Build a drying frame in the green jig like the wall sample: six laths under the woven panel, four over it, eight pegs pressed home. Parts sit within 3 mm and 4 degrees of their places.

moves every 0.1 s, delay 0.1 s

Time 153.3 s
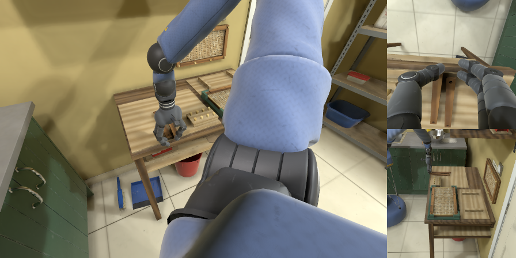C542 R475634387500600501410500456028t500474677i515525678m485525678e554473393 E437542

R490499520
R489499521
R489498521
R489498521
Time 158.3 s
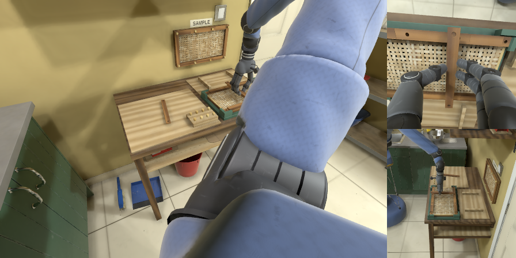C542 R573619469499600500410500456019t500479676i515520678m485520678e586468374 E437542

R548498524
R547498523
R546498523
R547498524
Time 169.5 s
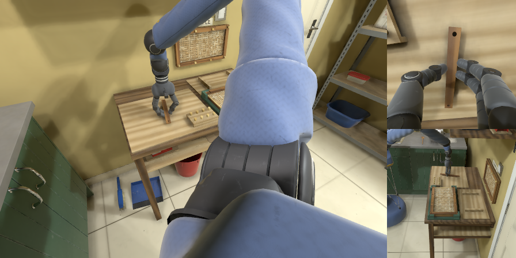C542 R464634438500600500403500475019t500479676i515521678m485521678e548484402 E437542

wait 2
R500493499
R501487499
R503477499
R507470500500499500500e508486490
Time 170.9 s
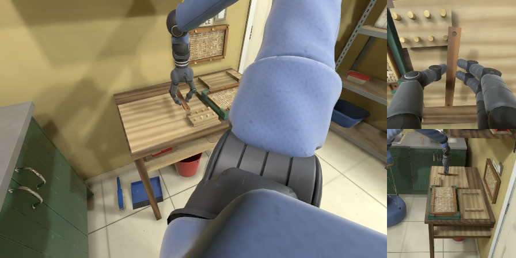C542 R492619444499600500406499466019t500479676i515521678m485520678e571473386 E437542

R548498510500496500500e517494487
R549498510501496500500
R549498509501496499500
R548499509500497499500
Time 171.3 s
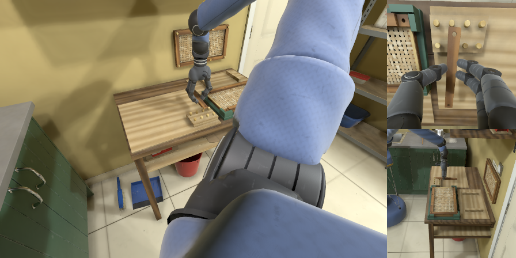C542 R514618448499600501409499459019t500479676i515521678m485520678e579469379 E437542

R545500509500498499500
R541502508500498499500
R531505506
R521507504501500500500
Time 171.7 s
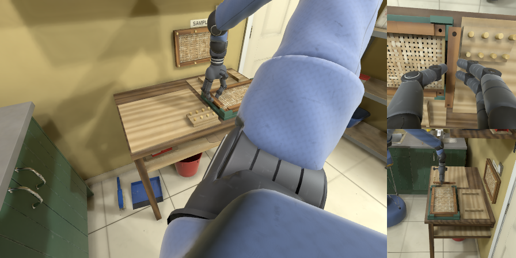C542 R530619452499600500410499457019t500479676i515521678m485520678e583468376 E437542

R511506501
R505503499
hold
hold
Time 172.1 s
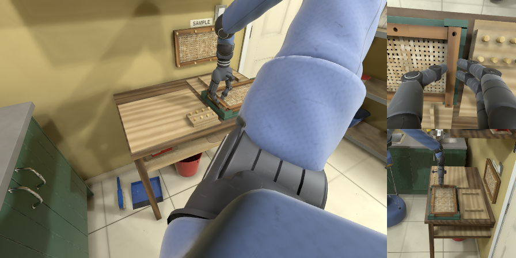C542 R536622453499600500410499456019t500479676i515521678m485520678e585470375 E437542

R500499499
hold
hold
hold
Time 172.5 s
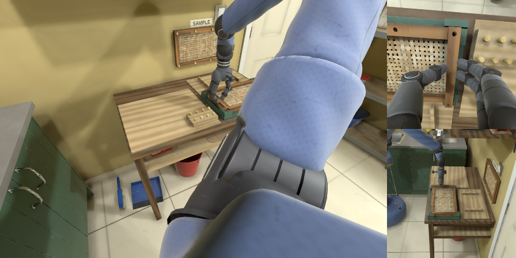C542 R536623453499600501410500456019t500479676i515521678m485520678e585470376 E437542

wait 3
R501501498
R501505498501499501500
R500507498
R500506498
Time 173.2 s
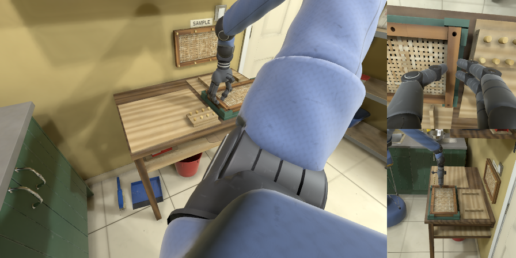C542 R536625453499600501410499456019t500479676i515521678m485520678e586471376 E437542

R501504499
R501503499
R500501499
hold
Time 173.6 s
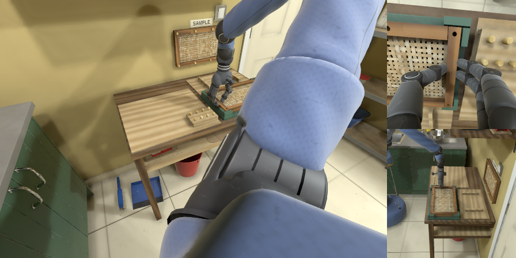C542 R537627453499600501410499456019t500479676i515521678m485520678e586472377 E437542

hold
Rt500510496i500492497m500491497
R500497499t500504499i500497499m500497499
Rt500499500i500501500m500501500
Rt500498500i500502500m500502500
R501498498t500497500i500503500m500503500
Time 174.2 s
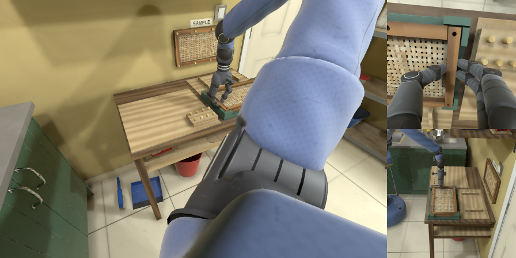C542 R536627453499600501410499456022t500478677i515522678m485522678e586472377 E437542

hold
R500497499t500503500i500496500m500496500
R500492499500499500500t500504499i500498500m500497499
R500487498500497500500t500509497i500494498m500493498e496494498
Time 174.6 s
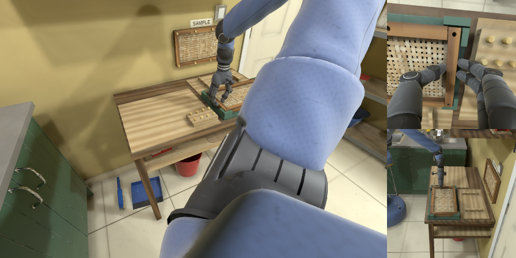C542 R536626453499600501411499455021t500478677i515522678m485521678e586471377 E437542

R498481497500493500500t500514495i500490497m500489497e494489495
R495477495500489500500t500512495i500490497m500490497e493487494
R491478493500486500500t500494503i500502502m500503502e492488494
R489481492500484500500i500505503e490489496
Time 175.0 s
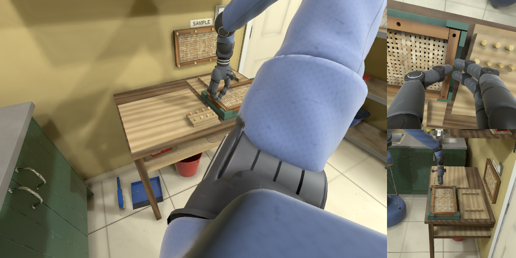C542 R534618452499600501418500442002t500489673i515514676m485513676e583465373 E437542

R486487490500482500500t500491504
R485491489500482500500
R485494489500483500500
R486496490500483500500
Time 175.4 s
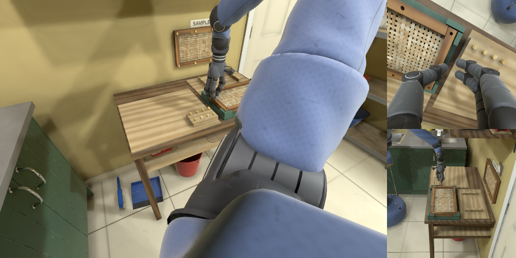C542 R528614448499600501436500423016t500480677i515518678m485519678e578460371 E437542

R486498490500482500500
R486498490500482500500
R486498489500483500500
R486498489500483500500
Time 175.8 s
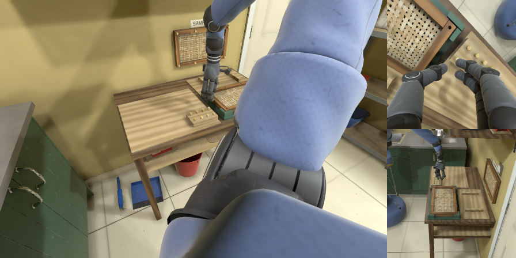C542 R522614444499600501459501409016t500480677i515518678m485519678e574457371 E437542

R486498490500483501500e488497503
R487498490500483501500e488497503
R486498490500482500500e490499504
R486498490500483500500e499505506
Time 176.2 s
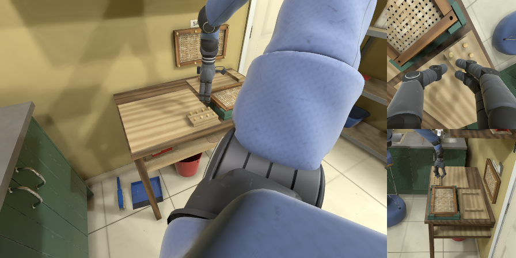C542 R515614440499600501485501401016t500480677i515518678m485519678e569455371 E437542

R486498490500483500500e507511508
R486498489500483500500e503508507
R485499489500483500500
R483499488500482500500
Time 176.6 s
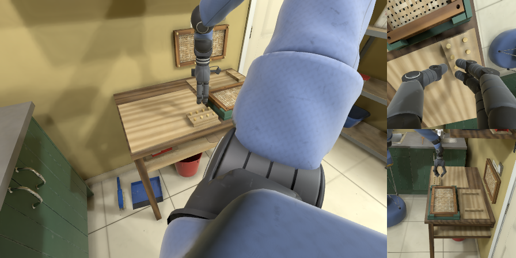C542 R510614437499600501507501400016t500480677i515518678m485519678e570456372 E437542

R482499488500482500500e498506508
R482500487500483500500e506514511
R481505486500485501500e501514513
R481510487500487500500e492510514
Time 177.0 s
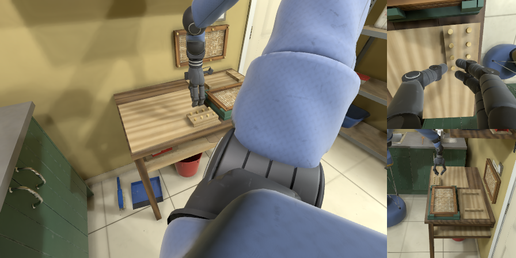C542 R501615431499600501535501406016t500480677i515518678m485519678e569458375 E437542

R484513489500491500500e490510515
R489515492500495500500
R495510495
R499505497
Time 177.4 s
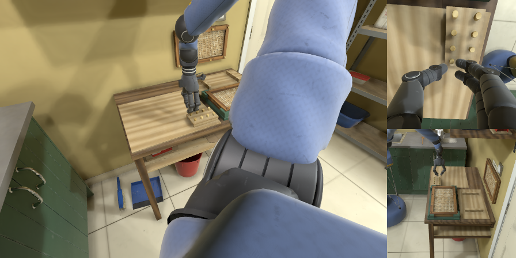C542 R496621428500600500544500410016t500480677i515518678m485519678e565462380 E437542

hold
hold
hold
hold
hold
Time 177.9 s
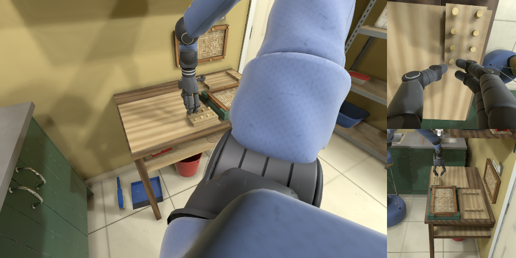C542 R495622428500600501544501410016t500480677i515518678m485519678e565462380 E437542

R500502499
R500506499
R499510500
R499511499
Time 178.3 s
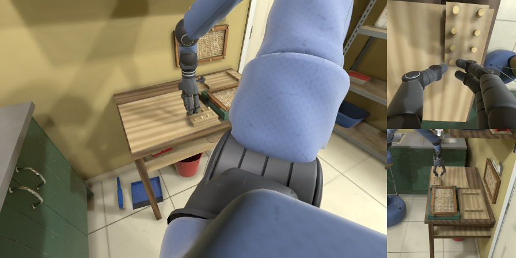C542 R495625428500600500544501410016t500480677i515518678m485519678e565464382 E437542

R500509499
R500505499
R500502498
hold
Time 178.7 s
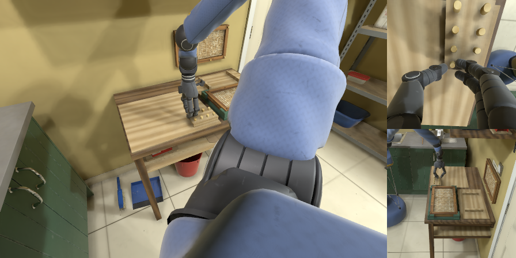C542 R495628428500600500544501410016t500480677i515518678m485519678e564466384 E437542

hold
R501498499
Rt500504500i500496500m500495500
Rt500505500i500495500
Rt500505500i500495500m500494500
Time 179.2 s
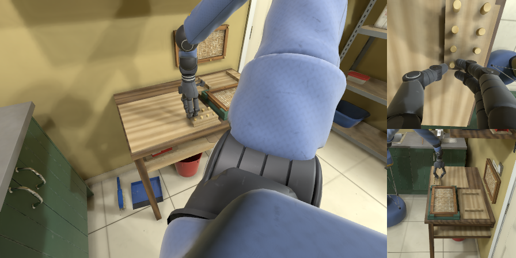C542 R495628428500600501544501410012t500482677i515517678m485517678e565466384 E437542

Rt500505500i500495500m500494500
Rt500500499i500499500m500494500
Rt500499499m500494499
R500499499t500504499i500496499m500499499
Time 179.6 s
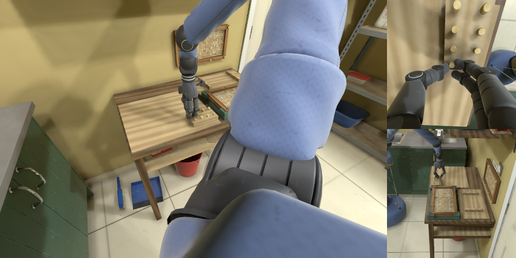C542 R495628428500600501544501410005t500484677i515515679m485510678e565466384 E437542

Rt500508498i500494498m500498498
Rt500508497i500493497m500498498
Rt500506498i500492497
Rt500506498i500491497
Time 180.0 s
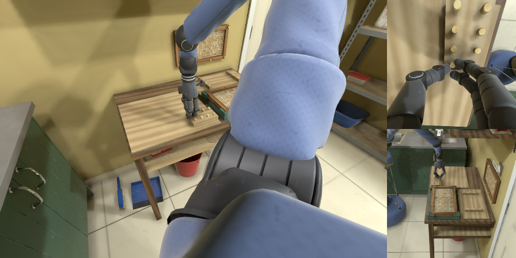C542 R495628428500600500544501410001t500487676i515515679m485507676e564466384 E437542

hold
Rm500499500
R500497499i500490496
R500493499
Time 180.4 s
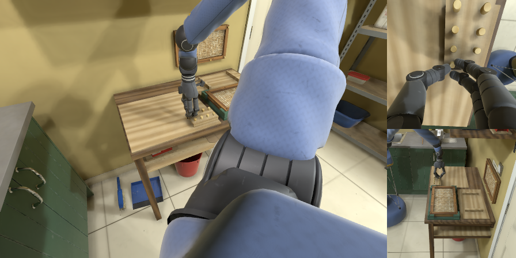C542 R495628428500600500544501410001t500487676i515515679m485506676e564466384 E437542

R501486498
R501475499
R502466500
R507465504e505483482
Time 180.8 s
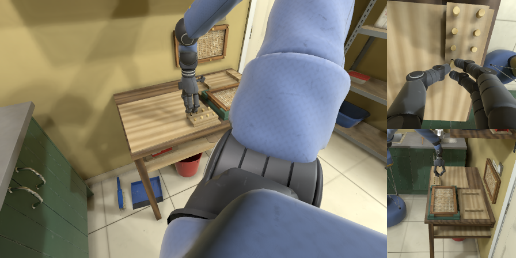C542 R495619428499600501544501410001t500487676i515515679m485506676e566461379 E437542

R514470511e505486484
R523480519e507493490
R530488526e508499495
R536495530e507503499
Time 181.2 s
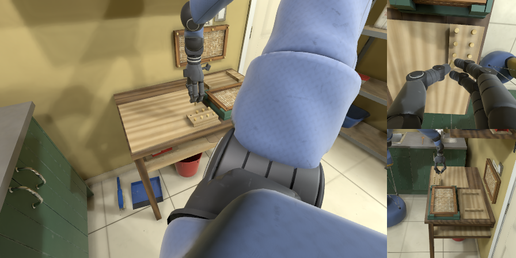C542 R503610435499600501544501410001t500487676i515515679m485506676e569456373 E437542

R538497532e506505502
R540497533e504506505
R540498533500500499500e501507507
R540498533e499508509
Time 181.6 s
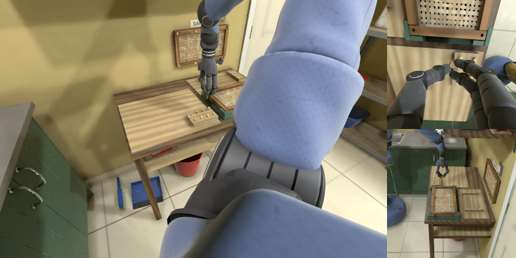C542 R519609449499600500544500410001t500487676i515515679m485506676e572457372 E437542

R539498533500500499500
R539498532500500498500
R540498532
R540497533500500498500
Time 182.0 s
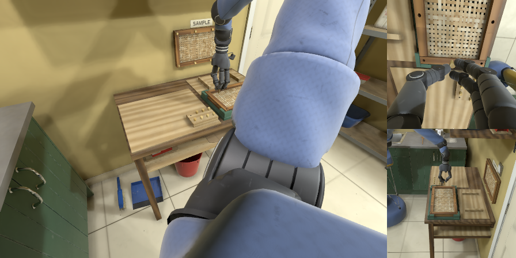C542 R539609466501600499544498410001t500487676i515515679m485506676e571460376 E437542

R539497533
R539498533
R540498533500500498500
R540498532
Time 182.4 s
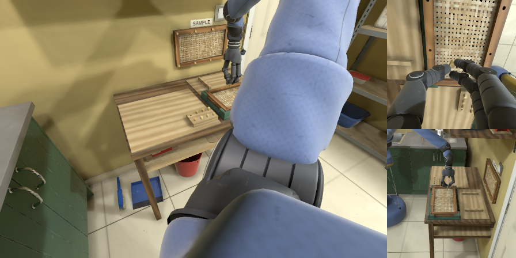C542 R556609480502600497544496410001t500487676i515515679m485506676e569466382 E437542

R539498533
R540498533501501499500
R539498532500500498500
R540498533500500498500
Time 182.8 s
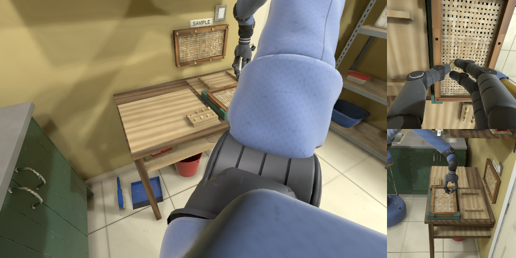C542 R574609495504600496544495410001t500487676i515515679m485506676e566474389 E437542

R539498533
R540498532501500499500
R540498532
R538499531
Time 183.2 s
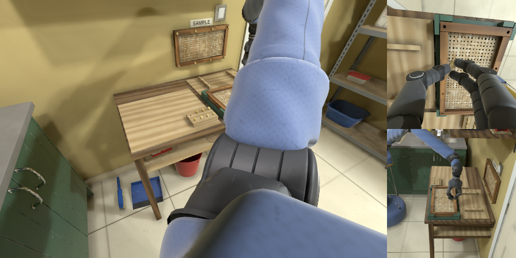C542 R591608510505600495544494410001t500487676i515515679m485506676e563487399 E437542

R534500528501500499500
R526504521
R518508514
R510509506
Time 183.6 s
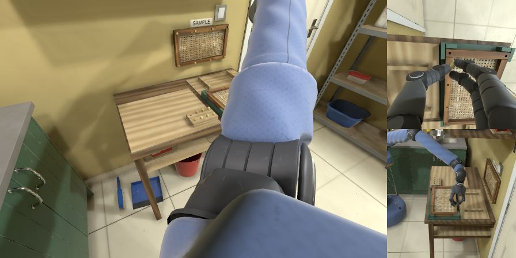C542 R602610519505600495544493410001t500487676i515515679m485506676e562500405 E437542

R505508501
R501505499
R500502498
R499500498
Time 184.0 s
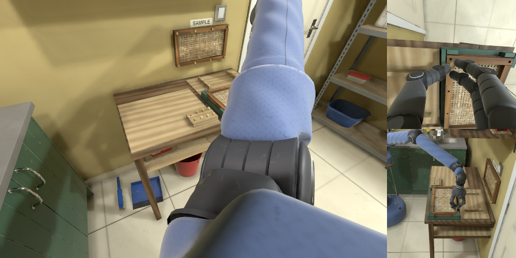C542 R604614521505600496544494410001t500487676i515515679m485506676e562505407 E437542

hold
hold
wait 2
R500500498501500501500i500489496
R500502498501500502500
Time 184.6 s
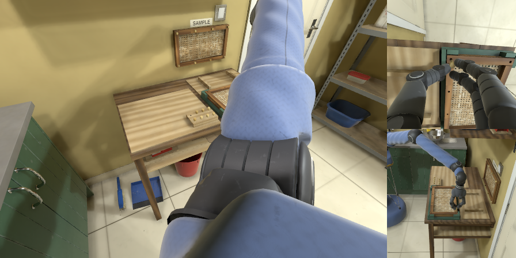C542 R604614521505600496544495410001t500487676i515515679m485506676e563505407 E437542

R500504498501500502500
R499504498501500502500
R499504498
R500504498
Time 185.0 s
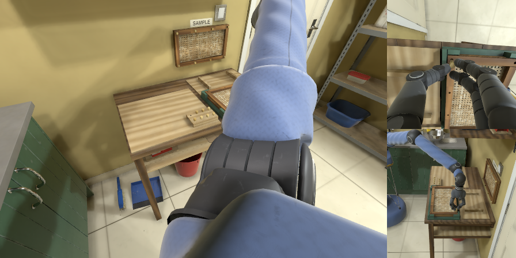C542 R604617521503600497544497410000t500487676i515515679m485506676e565507406 E437542

R500504498
R500504498
R500505498
R500505498
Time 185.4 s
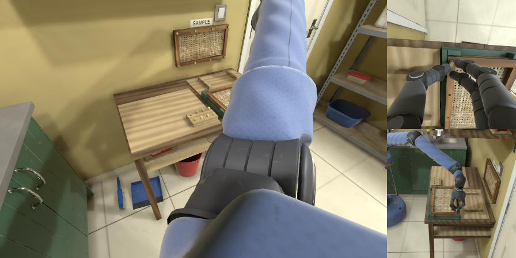C542 R604620521503600497544497410001t500487676i515515679m485506676e565508407 E437542

R500505498
R499505497
R499504497
R500502498
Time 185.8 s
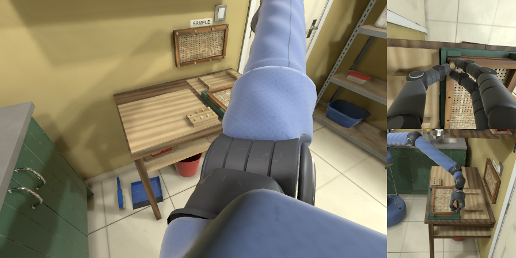C542 R604622521503600497544496410000t500487676i515514679m485506676e566509407 E437542

hold
hold
hold
hold
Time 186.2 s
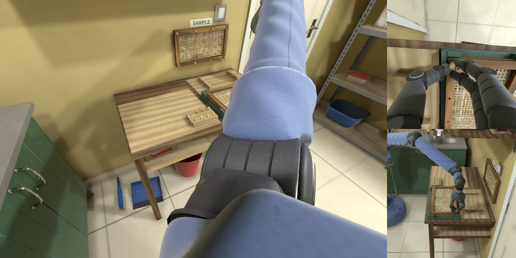C542 R604622521503600497544497410000t500487676i515514679m485506676e566509407 E437542

R499498498
R498497498
hold
hold
